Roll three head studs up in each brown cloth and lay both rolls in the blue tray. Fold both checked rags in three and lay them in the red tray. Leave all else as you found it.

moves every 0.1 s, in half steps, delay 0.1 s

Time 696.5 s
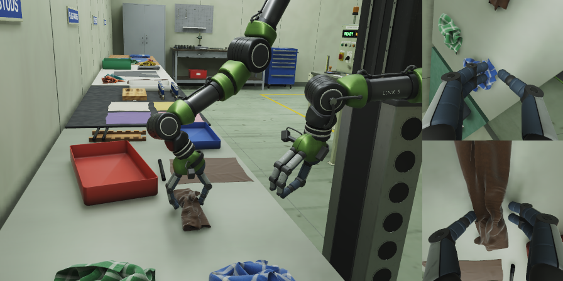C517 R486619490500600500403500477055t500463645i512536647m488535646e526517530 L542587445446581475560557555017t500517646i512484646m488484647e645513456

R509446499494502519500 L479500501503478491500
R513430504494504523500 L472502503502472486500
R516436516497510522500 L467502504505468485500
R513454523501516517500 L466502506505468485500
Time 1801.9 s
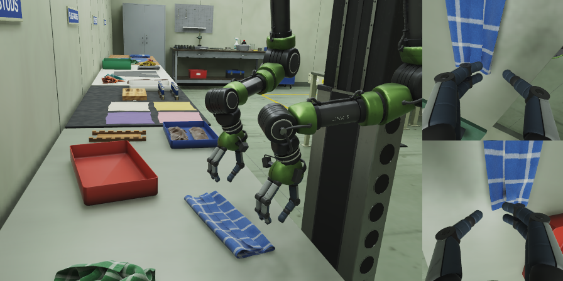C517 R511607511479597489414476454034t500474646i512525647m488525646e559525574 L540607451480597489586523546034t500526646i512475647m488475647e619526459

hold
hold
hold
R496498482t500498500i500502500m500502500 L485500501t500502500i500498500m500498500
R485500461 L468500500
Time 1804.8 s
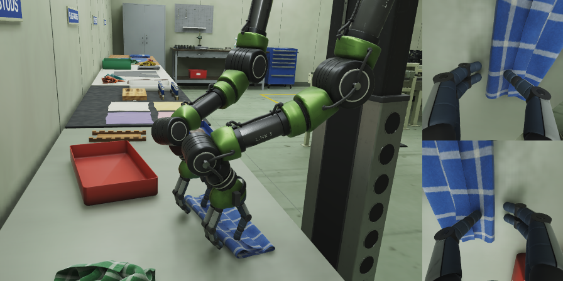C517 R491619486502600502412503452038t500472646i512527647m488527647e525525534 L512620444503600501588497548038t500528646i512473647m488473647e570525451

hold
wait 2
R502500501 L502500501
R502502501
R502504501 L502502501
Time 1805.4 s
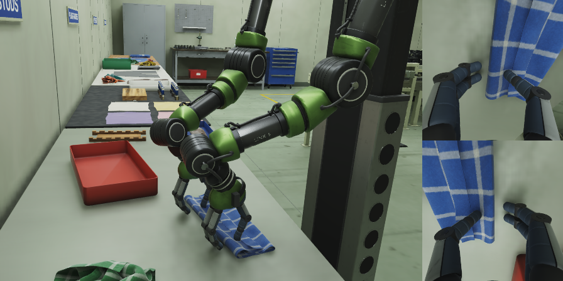C517 R490620486504600502412504452038t500472646i512527647m488527647e525525533 L512620444504600502588495548038t500528646i512473647m488473647e569525451

R502504501
R501504503
R501504503 L502500501
R501504503
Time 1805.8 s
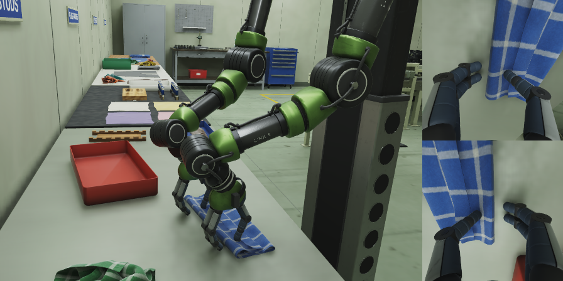C517 R490621486504600502412504452038t500472646i512527647m488527647e524525533 L512620444504600502588495548038t500528646i512473647m488473647e569525451

R502506501 L502500501
Ri500501500
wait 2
Rt500501499
hold
Ri500502500 L502500501
Rm500501501
R505504504t500504501i500496501m500496501 Lt500494500i500506500m500505500
R507502504i500496501 L505500504
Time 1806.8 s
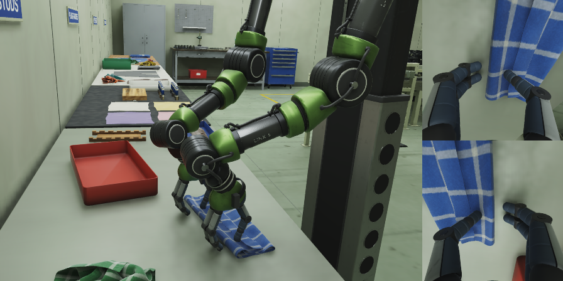C517 R490621486503600502412504452037t500472645i512526646m488526646e524525533 L512621444504600502588495548038t500528646i512473647m488473647e569525450

R509502505t500504500i500496500m500496500 L507500504t500494500m500505500
R511504506t500505500i500495500m500495500 L509500505t500494500i500506500m500506500
R511502506t500505500i500495500m500495500 L509498505t500494500i500505500m500505500
R511502506t500504500i500495500m500495500 L509498505t500494500i500505500m500505500
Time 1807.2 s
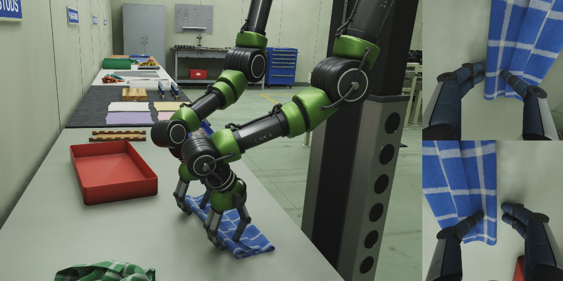C517 R491621486503600502412504452028t500477645i512522647m488523647e525525533 L513621445504600502588495548025t500521646i512479647m488479647e570525451

R511502506t500505500i500495500m500495500 L507498504t500494500i500506500m500506500
R511502506t500504500i500495500m500495500 L509500505t500494500i500505500m500506500
R511502506t500504500i500495500m500495500 L509502505t500494500i500506500m500506500
R509502505t500504500i500495500m500495500 L509502505t500494500i500506500m500506500
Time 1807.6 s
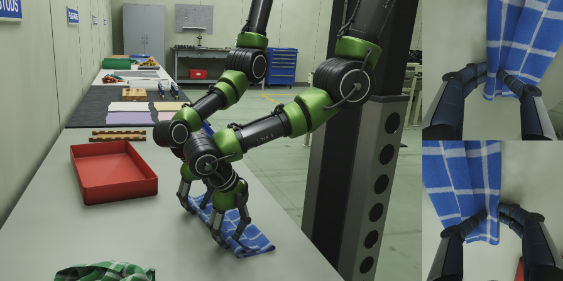C517 R492621487504600502412504452015t500483645i512516647m488516647e526526535 L514621445504600502588495548011t500514646i512486647m488486647e571526451

R509502505t500504501i500495500m500495500 L509502505t500493499i500506499m500507499
R511502506t500504501i500494500m500495500 L509502505t500498499i500507499m500508499
R510504508t500505500i500494500m500494500 L511502506i500508499m500508499
R510504508t500506499i500493499m500494499 L511502506m500503499
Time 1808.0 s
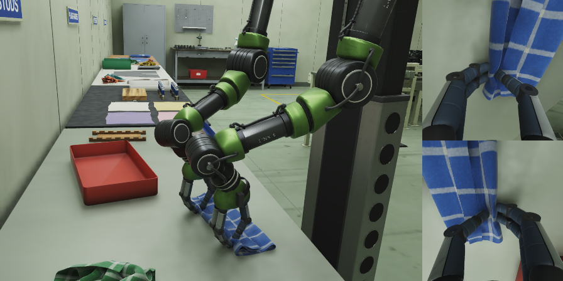C517 R493621487504600502412504452009t500486646i512513647m488512647e527526535 L515621446504600502588496548006t500511646i512489647m488488648e572526451

R508504507t500504500i500492499m500494500 Li500507499
Rt500501500i500495499m500493499 Li500507499
R505502504i500497499m500493499 Lt500498499i500503498m500504498
Rm500491498 L504502501t500490496i500508496m500510496
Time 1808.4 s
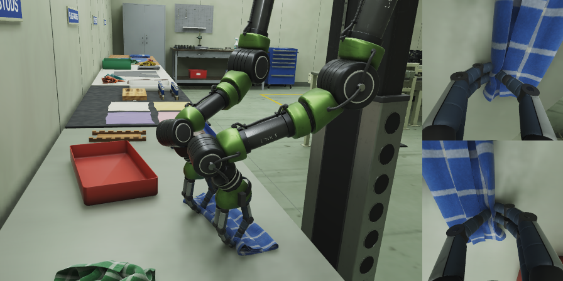C517 R494620488504600501412504452004t500488646i512510648m488509648e527526536 L516621446504600502588496548003t500512646i512494648m488489648e573526452

Rt500506497i500493497m500494497 Lt500482491i500514492m500516493
Rt500515493i500487494m500489494 Lt500478488i500518490m500519491
Rt500522489i500481491m500483491 Li500518491
R503502503t500524488i500480491m500481490
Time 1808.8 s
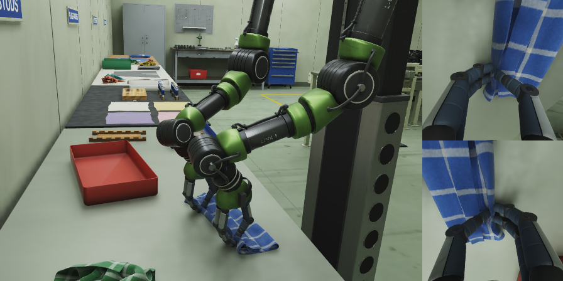C517 R494621488504600502412504452002t500488645i512508647m488507647e528526536 L516621446504600502588495548000t500509644i512495646m488492646e573526452

hold
hold
Ri500482491
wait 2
R503500503 L502500501499500502500
R503498503499500502500 L502496501499500504500
R503492503498500506500 L504492501498500506500
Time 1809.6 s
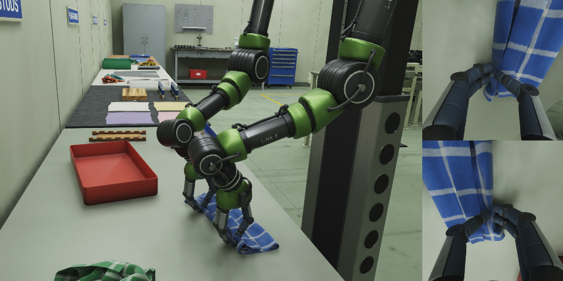C517 R494621488504600502412504452001t500489645i512507647m488507647e528526536 L516621446504600502588496548000t500509644i512495647m488493646e574526452

R504488506497502508500 L504488501496500507500
R504484506497502509500 L506484502495502509500
R504482506497502509500 L504480501494502511500
R504480506494500511500t500522488 L506478502494500513500t500481490
